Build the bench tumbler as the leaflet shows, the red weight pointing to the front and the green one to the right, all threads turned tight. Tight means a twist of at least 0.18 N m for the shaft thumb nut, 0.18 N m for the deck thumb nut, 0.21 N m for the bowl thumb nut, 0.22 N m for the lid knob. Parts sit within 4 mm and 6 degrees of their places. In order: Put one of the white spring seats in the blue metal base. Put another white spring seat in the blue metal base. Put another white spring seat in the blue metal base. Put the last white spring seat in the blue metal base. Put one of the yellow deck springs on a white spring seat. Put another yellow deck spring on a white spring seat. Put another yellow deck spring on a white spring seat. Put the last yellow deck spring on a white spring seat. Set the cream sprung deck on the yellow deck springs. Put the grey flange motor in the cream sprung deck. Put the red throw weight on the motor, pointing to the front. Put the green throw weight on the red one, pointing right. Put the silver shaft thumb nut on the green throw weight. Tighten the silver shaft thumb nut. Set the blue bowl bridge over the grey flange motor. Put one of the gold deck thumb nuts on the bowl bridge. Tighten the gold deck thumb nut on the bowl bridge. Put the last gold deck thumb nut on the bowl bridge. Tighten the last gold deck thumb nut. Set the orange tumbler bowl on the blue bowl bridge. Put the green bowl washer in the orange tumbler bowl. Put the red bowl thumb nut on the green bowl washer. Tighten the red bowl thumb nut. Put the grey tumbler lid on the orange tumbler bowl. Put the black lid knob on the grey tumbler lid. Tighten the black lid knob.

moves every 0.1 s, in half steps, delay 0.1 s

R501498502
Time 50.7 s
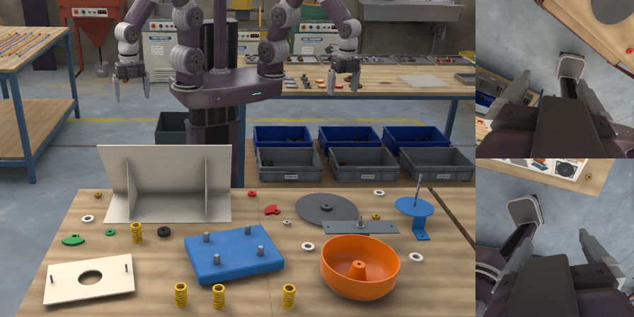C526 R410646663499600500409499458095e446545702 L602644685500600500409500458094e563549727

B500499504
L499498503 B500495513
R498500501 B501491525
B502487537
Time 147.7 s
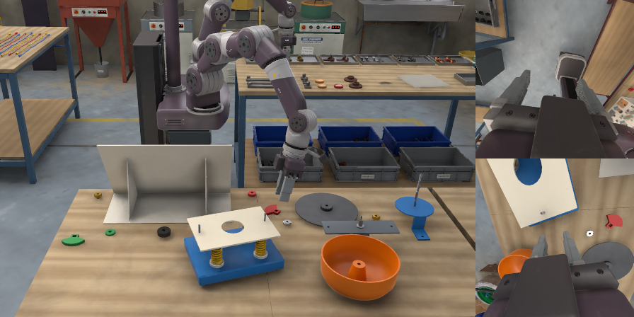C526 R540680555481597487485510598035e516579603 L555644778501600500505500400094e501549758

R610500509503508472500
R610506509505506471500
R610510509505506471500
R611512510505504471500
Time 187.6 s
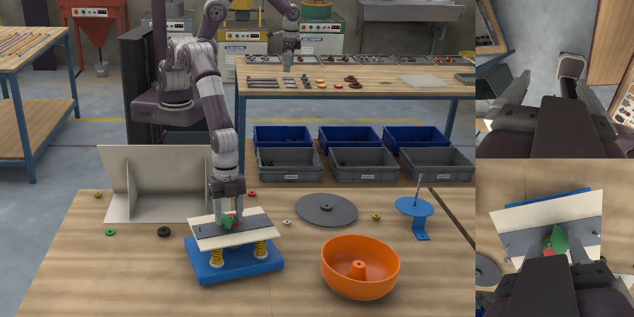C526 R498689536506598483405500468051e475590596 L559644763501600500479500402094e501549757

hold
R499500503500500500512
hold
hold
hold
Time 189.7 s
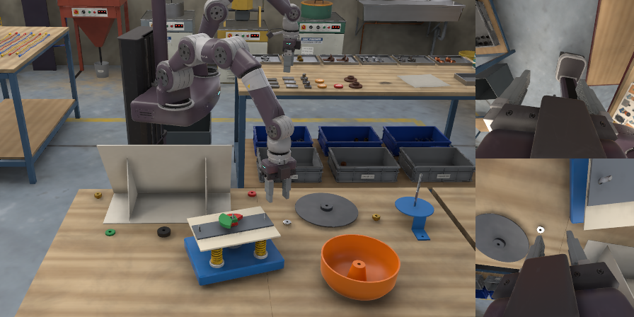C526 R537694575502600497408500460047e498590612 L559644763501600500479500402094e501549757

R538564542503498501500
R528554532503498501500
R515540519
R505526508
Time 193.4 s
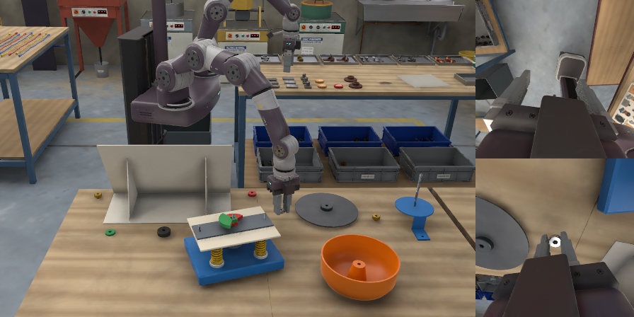C526 R540713588501600499409500458025e506603616 L559644763501600500479500402094e501549757

R477494517
hold
hold
hold
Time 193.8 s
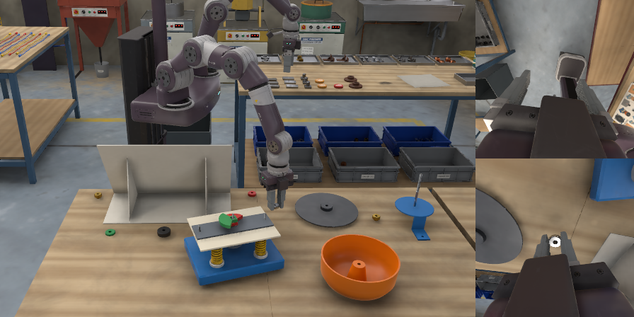C526 R537712591500600499409500458025e505599617 L559644763501600500479500402094e501549757

hold
B504500502
B514500508
B528500516
B540500523
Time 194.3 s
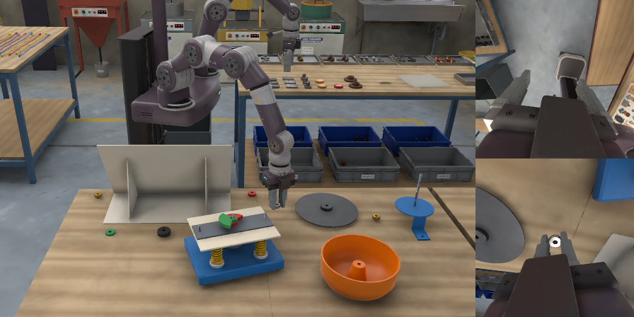C526 R539711592501600499410500457025e508599617 L559644764501600500480500402094e503549757

B547501527
B548501527
B544500525
B536500521
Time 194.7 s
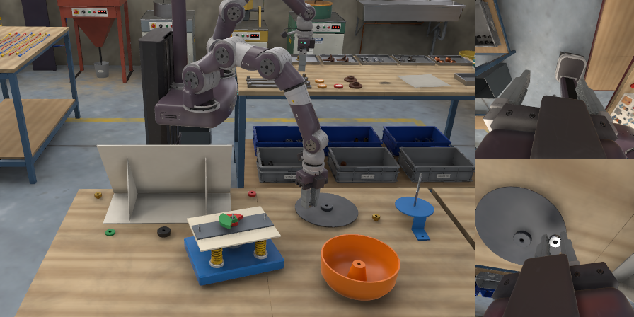C526 R569712595500600499413499450025e534599619 L576645768500600500487500401094e518549757

B523500514
B510500506
B510499506
B521497513
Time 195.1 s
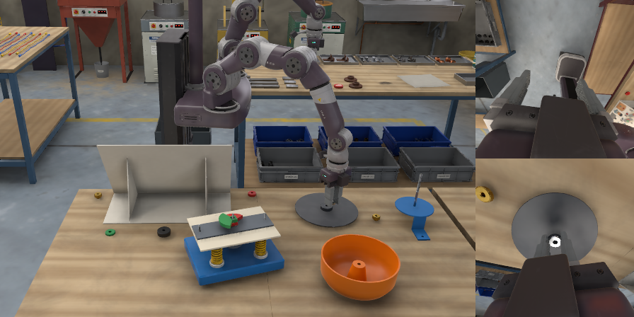C526 R585712599500600499416499446025e549598620 L584645772500600500492500400094e526548758

B535496522
B545495527
B548494529
B545494527
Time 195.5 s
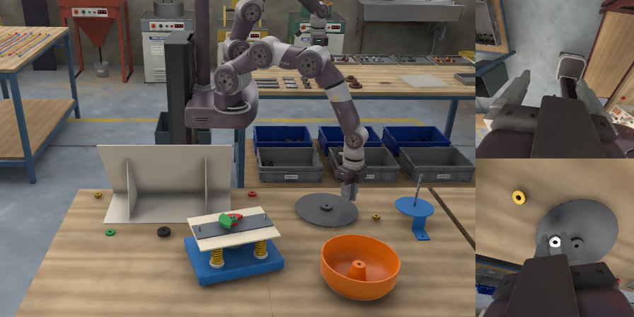C526 R604711603501600499419500441025e568599622 L592644776501600500498500400094e538549759

B537496522
B524497515
B510499507
hold
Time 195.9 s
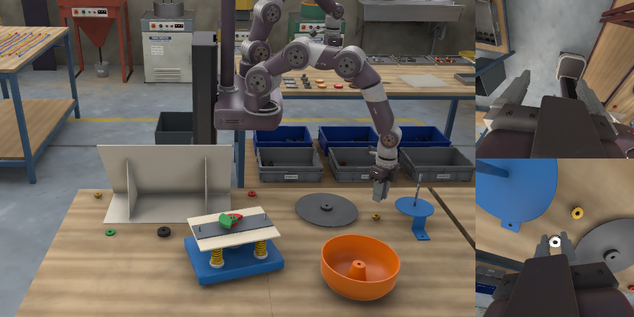C526 R628712609500600499423499436025e589598625 L605645780500600500505500400094e549548759

hold
hold
hold
hold
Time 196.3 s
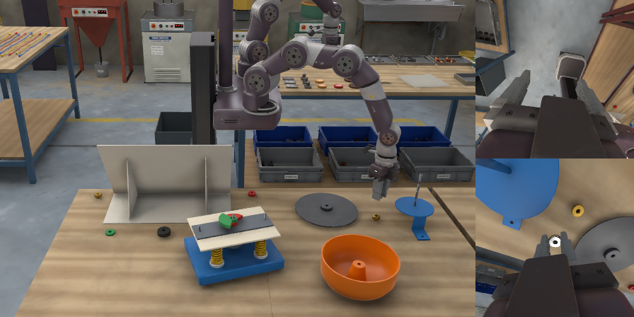C526 R627711609501600499423500436025e590598626 L603644781501600500505500400094e550549760

hold
hold
hold
hold
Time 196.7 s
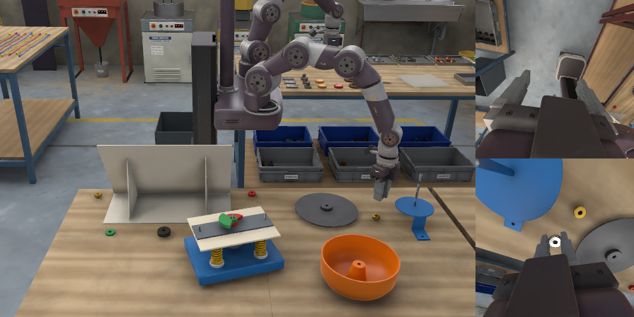C526 R628712609500600499423500436025e590599626 L604645781500600500505500400094e550549759

R478486488500490500500
R454472477500480500500
R434462466500472500500
R419456459500466500500
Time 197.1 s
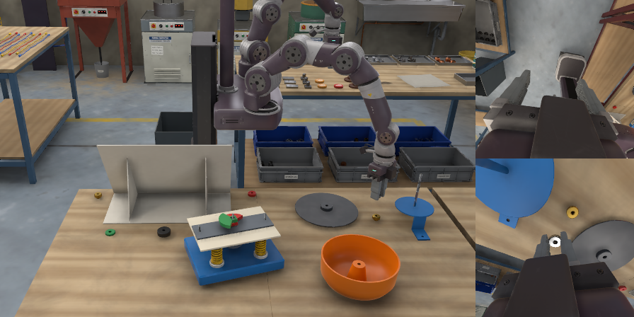C526 R623709606501600499429500430025e587595624 L605645781500600500505500400094e550549760

R414456455499462503500
R413458453499460503500
R412460454499460503500
R412460454499462503500
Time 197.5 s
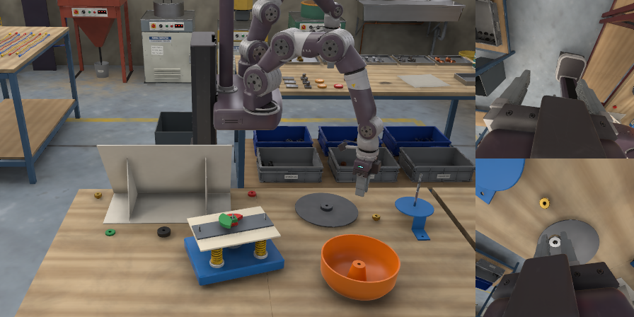C526 R605700596501600499451500413025e576583618 L604644781501600500505500400094e550549760

R412462454499462503500
R412464454501460502500
R411466452501460502500
R411466452498460501500
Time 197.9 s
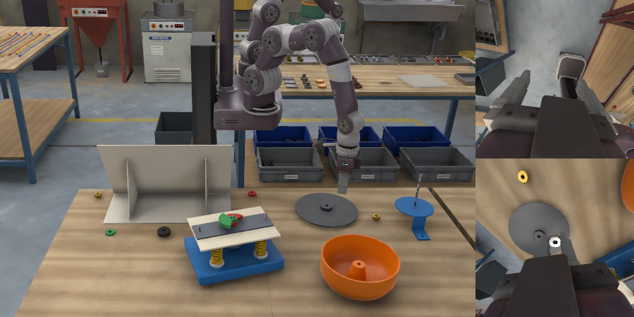C526 R586692586501600500479500402025e562575612 L604644781500600500505500400094e550549760

R411468452498460501500
R409470454499460503500
R408472452499460503500
R410474451498458501500
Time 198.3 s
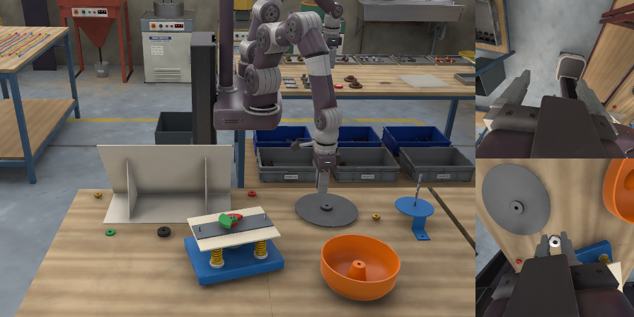C526 R567685575501600500509500400025e549570609 L604644780500600500505500400094e550549760

R410476451498458501500
R407476450499460503500
R407478450499460503500
R407482450498458501500
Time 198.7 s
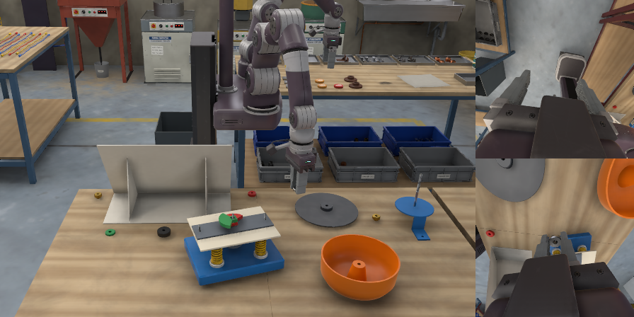C526 R547680564500600500540499408025e537567605 L604644780501600500505500400094e550549760

R409484449498458501500
R409484449499458503500
R407486450499458503500
R407488450498458501500
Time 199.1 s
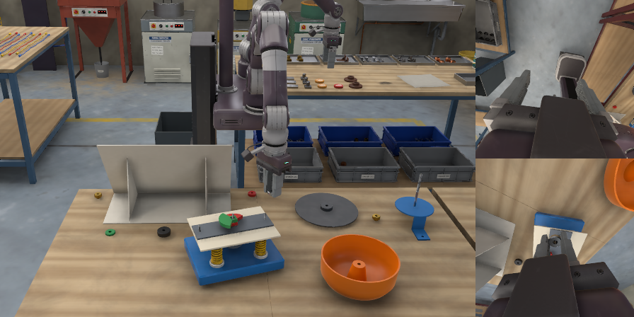C526 R527676553500600500567500425025e526569601 L604644780501600500505500400094e550549760

R410492451498460501500
R414496455498462501500
R435506465498470501500
R458514479498482501500
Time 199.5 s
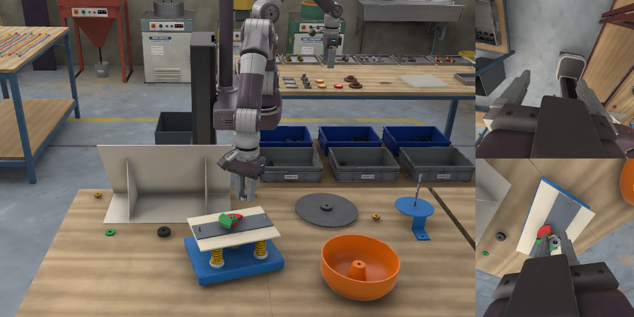C526 R507675543500600500586500449025e516574596 L604644780501600500505500400094e550549760

R477514491499490503500
R491508496
R496504500500498500500
R498502501
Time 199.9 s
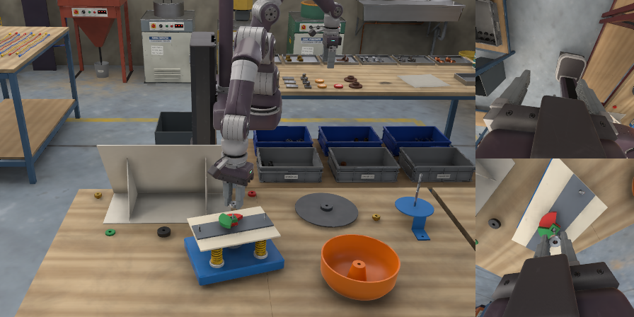C526 R501678539499600500590501457025e513578593 L604644780501600500505500400094e550549760

R498500501
hold
hold
hold
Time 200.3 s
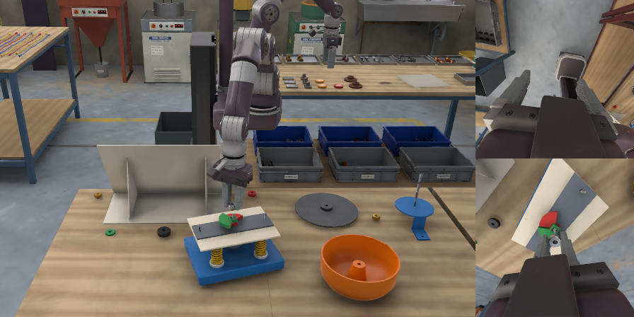C526 R501678539499600500591500458025e512578592 L604644780501600500505500400094e550549760

hold
hold
hold
R502498503
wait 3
R500514504
R502530506499500498500
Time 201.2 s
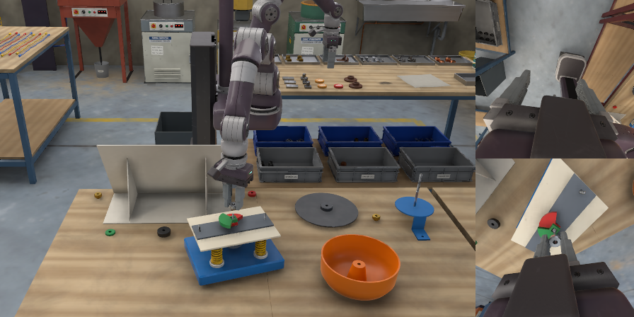C526 R501678539499600500591500458025e512578592 L604644780501600500505500400094e550549760

R500528504
R500518504
hold
hold
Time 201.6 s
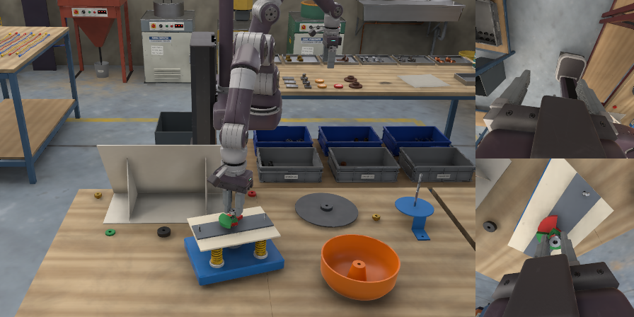C526 R501684540500600499591500458025e512581591 L604644780501600500505500400094e550549760

R501498502
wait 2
R499504503
R499510503500508500500
R501508502500550500500
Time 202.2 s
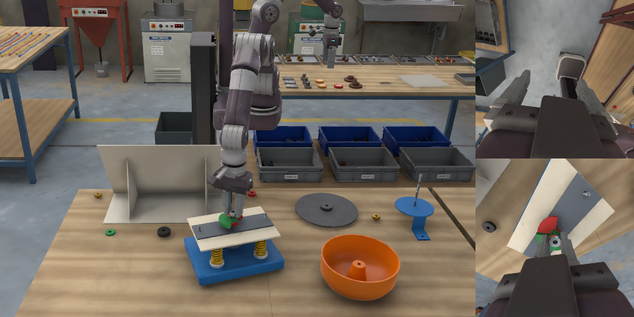C526 R501685540500600499591500458025e512582590 L604644780501600500505500400094e550549760

R501502502500594500500
R501502502500612500500
R501502502500616500500
R501502502500618500500
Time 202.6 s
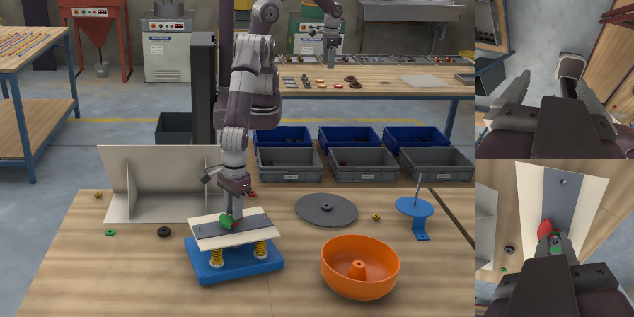C526 R501686539500600499552499414025e512582590 L604644780501600500505500400094e550549760

R501502502500618500500
R499502503500616500500
R500502504500618500500
R500502504502618499500
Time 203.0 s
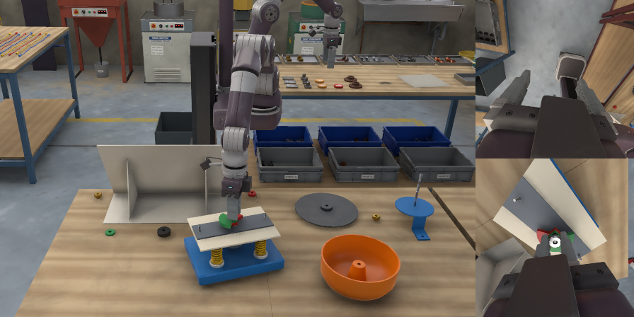C526 R501686539499600499466498406025e512582590 L604644780501600500505500400094e550549760

R500500504502618499500
R500500504500618500500
R502500506500618500500
R502500506502618499500
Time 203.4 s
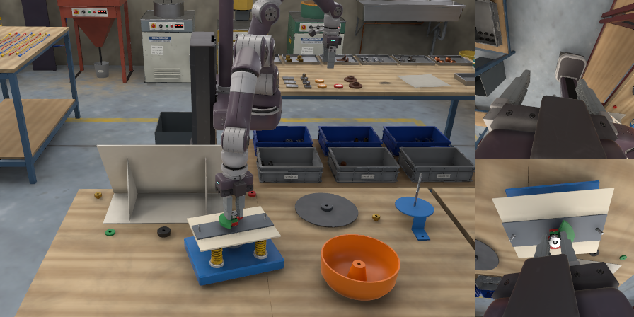C526 R501686539498600499405498468025e512583590 L604644780501600500505500400094e550549760

R502500506502618499500
R502500506500616500500
R502500506500618500500
R502500506499618498500
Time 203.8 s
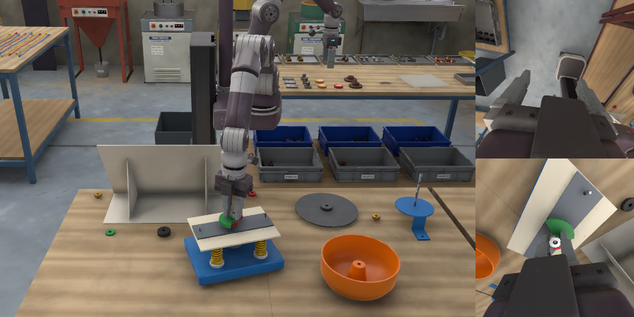C526 R501686539498600500416499554025e512583590 L604644780501600500505500400094e550549760

R503500505499618498500
R503500505502618499500
R503500505502618499500
R503500505500616500500
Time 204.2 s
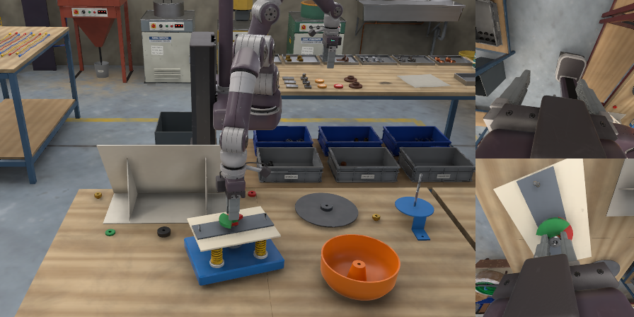C526 R500686539499600500490500600025e512583590 L604644780501600500505500400094e550549760

R505500504500616500500
R505500504499618498500
R504500502499618498500
R504500502500618500500
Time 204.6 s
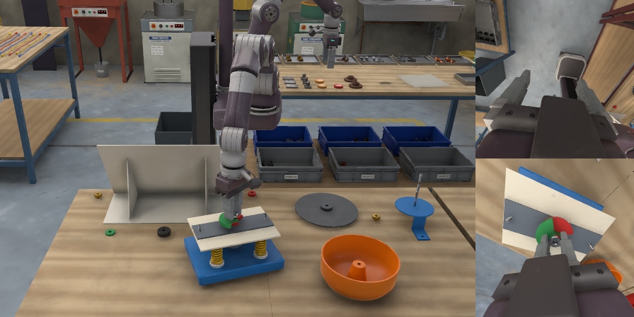C526 R501686540500600500571501570025e512583590 L604644780501600500505500400094e550549760

R504500502500608500500
R503500501500568500500
hold
hold
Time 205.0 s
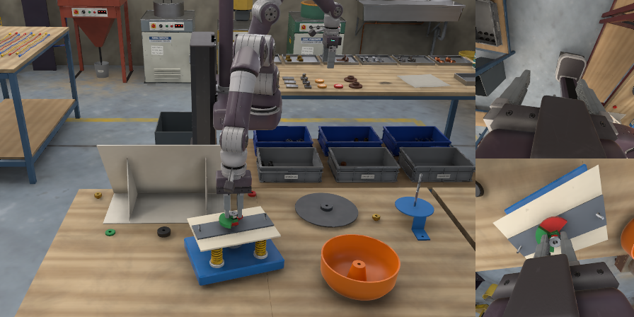C526 R501686540500600499600500504025e512583590 L604644780501600500505500400094e550549760

R501500502
R501500502500502500510
R501500502500502500508
hold
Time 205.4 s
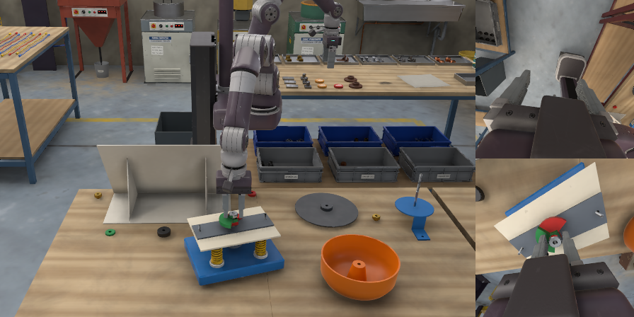C526 R501686540500600500600500502035e512583590 L604644780501600500505500400094e550549760

hold
R499498503499492498500
R499496503499452498500
R500494500500412500500
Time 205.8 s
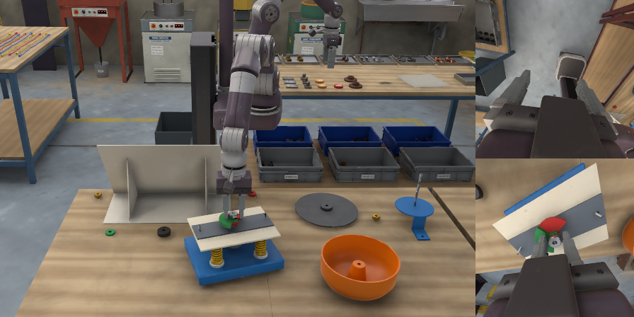C526 R501687540500600499600500510033e512583590 L604644780501600500505500400094e550549760

R500496500500396500500
R499498503500394500500
R499498503500392500500
R499498503500392500500
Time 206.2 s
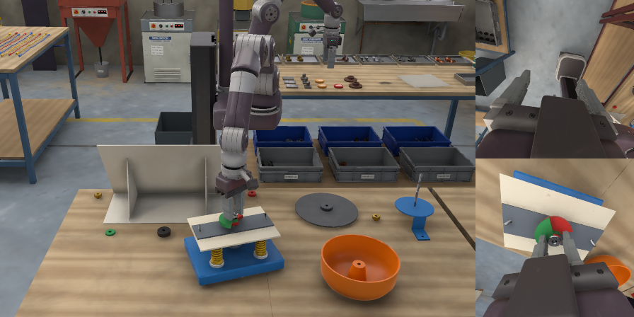C526 R501686540500600500563500578033e512583590 L604644780501600500505500400094e550549760

R499498503500392500500
R501498502499392498500
R501498502499392498500
R499498503500392500500
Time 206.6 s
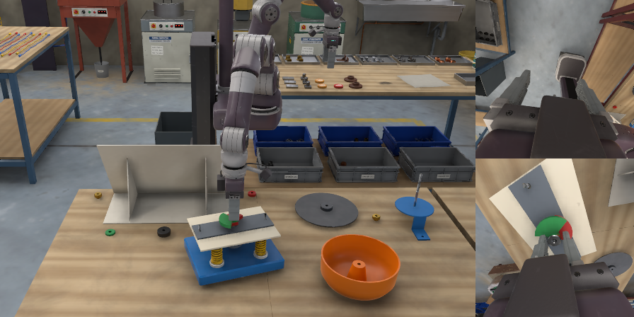C526 R501686540500600500484500599033e512583590 L604644780501600500505500400094e550549760

R499498503500392500500
R499498503500392500500
R499498503500392500500
R499498503500392500500
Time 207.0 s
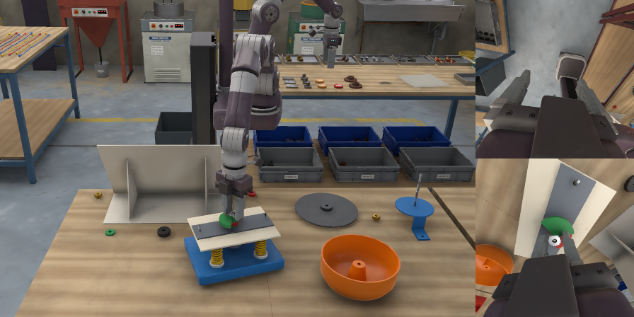C526 R501686540499600500416499555033e512583590 L604644780501600500505500400094e550549760

R499498503500392500500
R498498501500392500500
R500498500500392500500
R501498502500394500500
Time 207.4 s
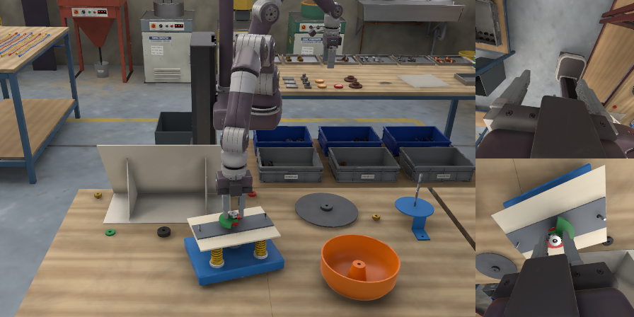C526 R501686540499600500403499475033e512583590 L604644780501600500505500400094e550549760

R499498503500392500500
R499498503500392500500
R499498503499392498500
R501498502499392498500
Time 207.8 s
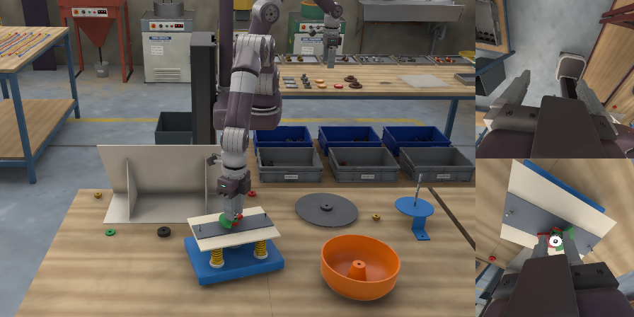C526 R501686540499600500453499412033e512583590 L604644780501600500505500400094e550549760

R499498503498392501500
R499498503498392501500
R501496502500392500500
R500496500500392500500
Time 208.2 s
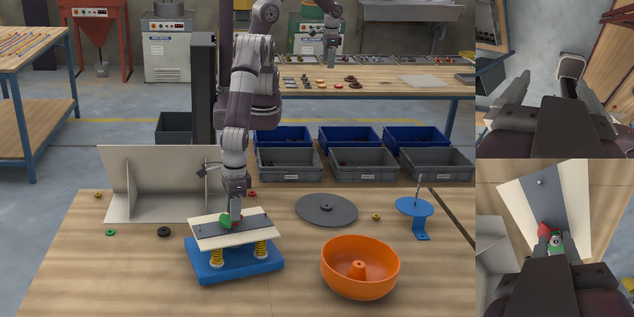C526 R501686540499600499534499406033e512583590 L604644780501600500505500400094e550549760

R499498503500392500500
R499498503500400500468
R499498503500438500500
R499498503500478500500
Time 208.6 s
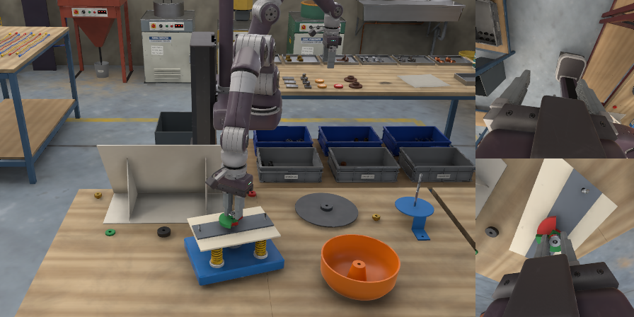C526 R501686540499600500589500455025e512583590 L604644780501600500505500400094e550549760

hold
hold
hold
R501498502499552498500
R501498502500600500500
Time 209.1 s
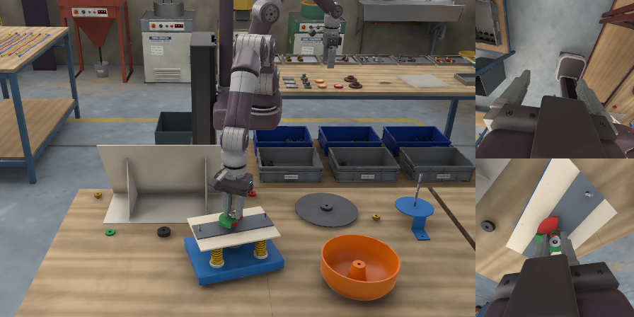C526 R501686540499600500591500459025e512583590 L604644780501600500505500400094e550549760

R499498503500614500500
R499498503500616500500
R499498503500616500500
R499498503500616500500
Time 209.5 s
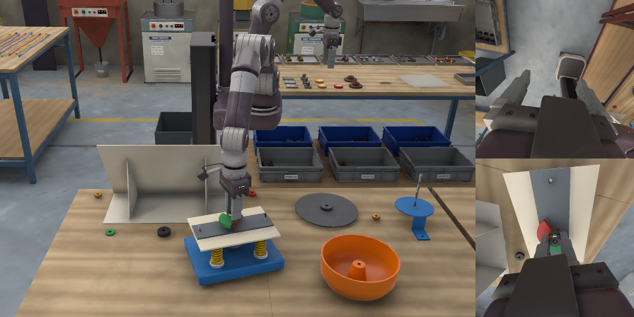C526 R501686539499600499532500405025e512583590 L604644780501600500505500400094e550549760

R498498504500616500500
R498498504500616500500
R499498506500616500500
R499498506500616500500
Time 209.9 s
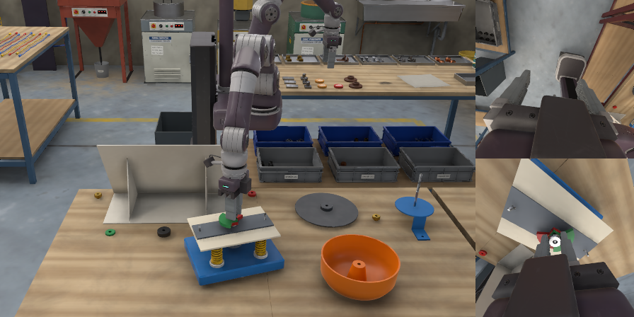C526 R501686539499600499446499416025e512583590 L604644780501600500505500400094e550549760

R499498506500616500500
R499498506502616499500
R502498506502616499500
R502498506502616499500
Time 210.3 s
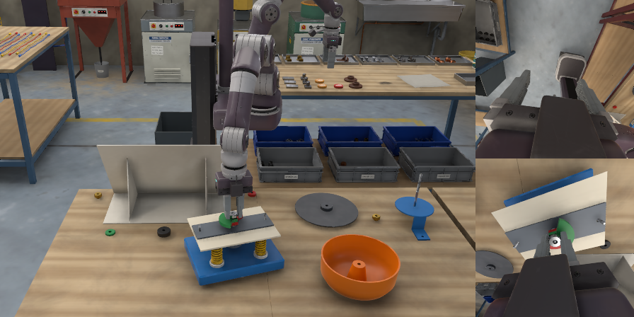C526 R501686539499600499401499490025e512583590 L604644780501600500505500400094e550549760

R502498506502616499500
R502498506502616499500
R502498506502618499500
R503498505502618499500
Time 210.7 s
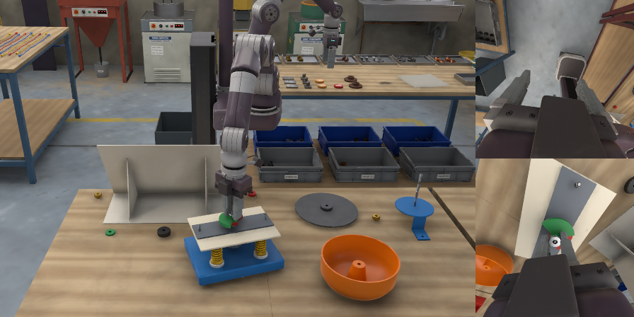C526 R501686539499600499430500571025e512583590 L604644780501600500505500400094e550549760

R503498505500616500500
R502498503500616500500
R502498503502616499500
R504498502500616500500
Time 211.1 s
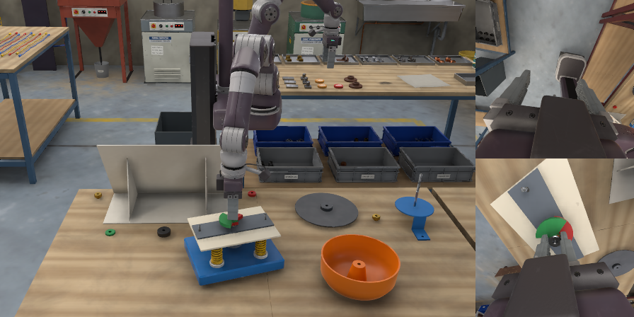C526 R501686540499600500512500599025e512583590 L604644780501600500505500400094e550549760

R504498502500616500500
R503498501499616498500
R503498501500616500500
R503498501500608500510
